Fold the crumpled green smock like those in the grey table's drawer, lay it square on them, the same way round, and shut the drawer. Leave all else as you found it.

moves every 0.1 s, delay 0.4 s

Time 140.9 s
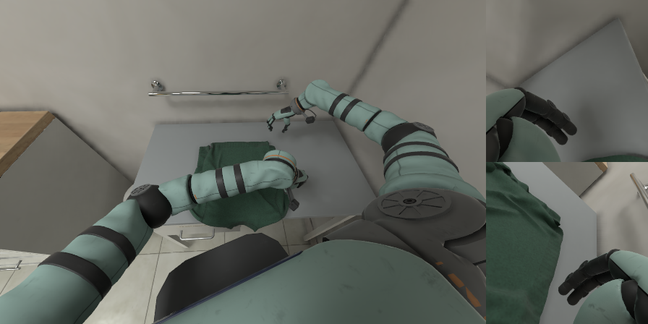C554 R538623377500600500403500523040t513513604i518566605m503565605e597569312 L542622308500600500416500446035t513485604i518437606m503437605e450584277 E478552

R500516498e501522502 L500517498500500500500e501522505
R500516498e501522502 L499516498e500522505
R500513499e502521502 L499514499e500521506
R500506499e503516502 L499508499e501517507
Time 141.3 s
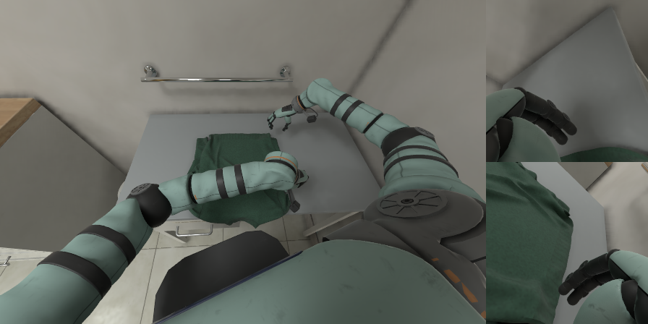C556 R539623373500600500403500524040t513513604i518566605m503565605e598571308 L543623304500600500416500446035t513485604i518437606m503437605e451585275 E478552

Re501508502 L500501499
R499496498 L500497499501500500500
hold
hold
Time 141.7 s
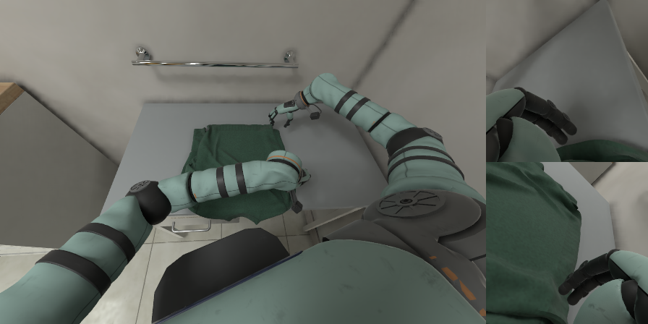C558 R542621369500600500403500524040t513513604i518566605m503565605e602571304 L545620299500600499415500447035t513485604i518437606m503437605e453585273 E478552

hold
R500506499 L501506498e500497502
R500512497 L502512496e500493504
R500514496 L503514495e501491505
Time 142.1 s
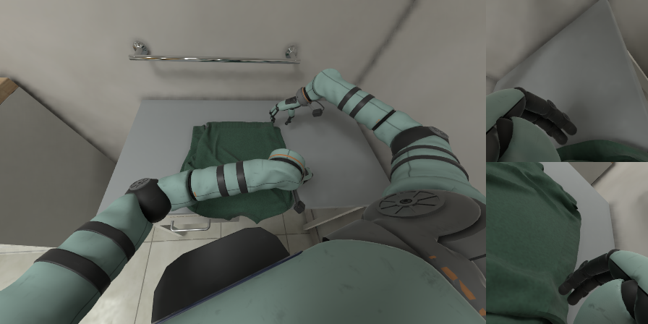C558 R542618368500600500403500524040t513513604i518566605m503565605e603571303 L545619299500600500415500447035t513485604i518437606m503437605e453585273 E478552

R500513496 L503513494e502491505
R500513496 L503513494e503492504
R500513496 L503513495e504492503
R499511497 L502511497e504493503
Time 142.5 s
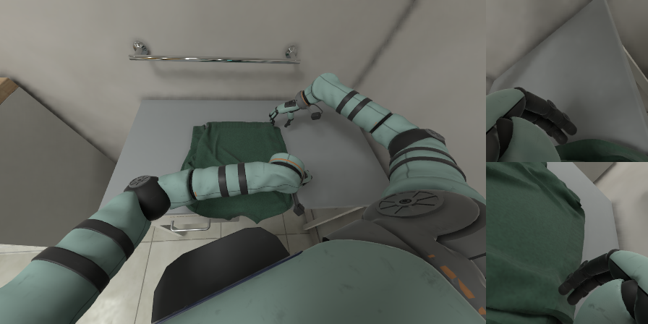C559 R542622368500600499403500524040t513513604i518566605m503565605e602572303 L546622298500600500415500447035t513485604i518437606m503437605e453584274 E478552

R499508498 L500508498e502495502
R500507499 L499507499e502496502
R500506499501500500500 L499506499e502496501
R499503498 L499503499e502498501
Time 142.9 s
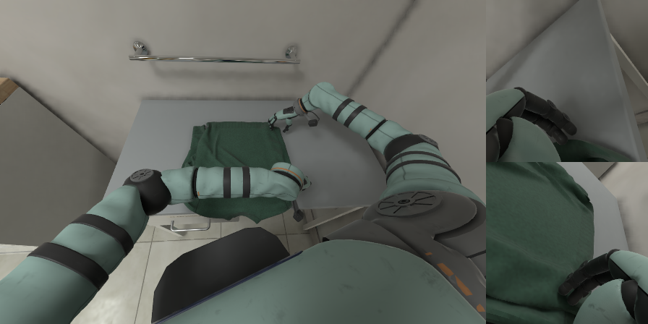C558 R542629367500600499403500524040t513513604i518566605m503565605e602576302 L548629296500600500415500447035t513485604i518437606m503437605e454580276 E478552

R500502498
Rm501501501 Lt500499500
hold
Rm501502501
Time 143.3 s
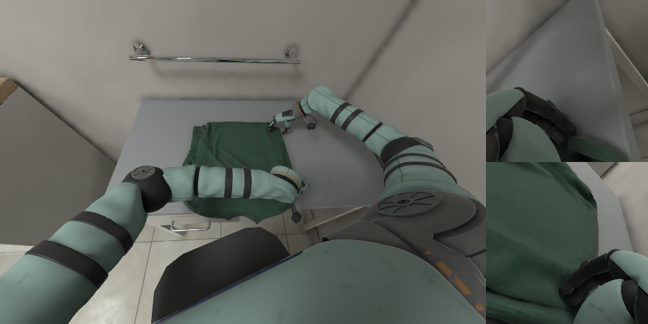C558 R542632367500600501403499524040t513513604i518566605m503565605e601578301 L548632296500600500415500447035t513485604i518437606m503437605e455578277 E478552

hold
Ri500500501m500502502 L500499498m500501500
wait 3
Rm500503501
hold
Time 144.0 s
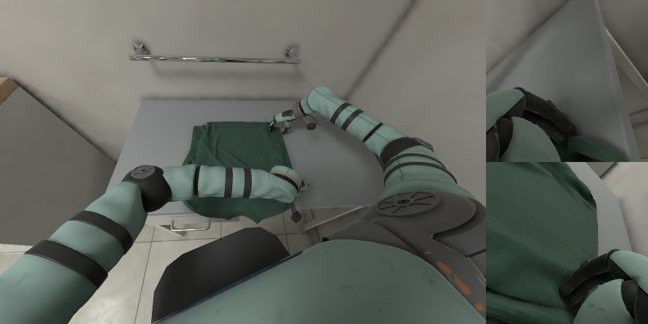C558 R542632367499600501403499524040t513513604i518566605m504565605e601578301 L548632296500600500415500447034t513484604i518437606m503437605e455578277 E478552

hold
Lm501500500
Ri501500499
Rm500503501
Lm500499500
hold
Rm500504501
Ri499500500
hold
Lt501500500
Ri500500501m500504502
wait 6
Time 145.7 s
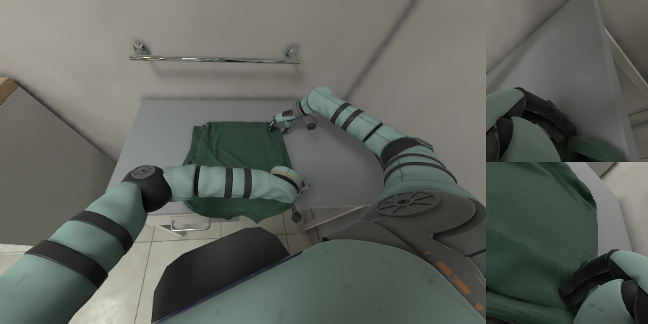C558 R542631367499600501403499524040t513513604i518566606m503566605e601578301 L548632296500600500415500447034t513484604i518437606m504437605e455578277 E478552

hold
hold
hold
Ri500500499
hold
hold
Lt500501501
hold
hold
L499500499
Ri500500501
Lt500501499
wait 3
Lm499501500
Rm501505501
hold
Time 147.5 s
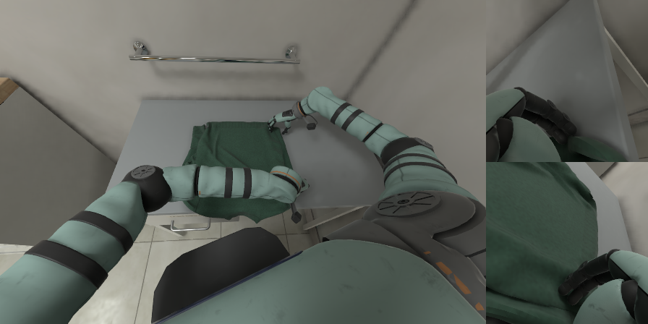C558 R542631367499600501403499524040t513513604i518566606m503565605e601578301 L548632296500600500415500447034t513484604i518437606m504437605e455578277 E478552

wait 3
Rm500504501
Lt500501501
hold
Ri500500499m499503501 Lm501499501
R500503498500499502500m499503502
R500504498500499505500 L500501499t500501500e502495502
R501504498500500506500 L500502499e503491503
R502505498501500506500 L499502500499500500500e502493503
Le502497501
Ri500500501
